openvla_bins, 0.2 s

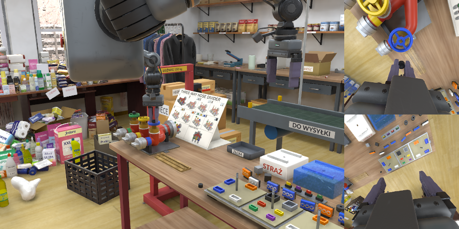R 336 -103 972, 2 97 26, 34 23 -91, 94. L -88 26 1550, 2 97 25, 99 2 -14, 18. Base. Camera 606, -2 -97 -25

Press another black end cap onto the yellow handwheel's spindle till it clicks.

128 128 128 128 128 128 255 116 109 152 128 93 120 1 128 128 128
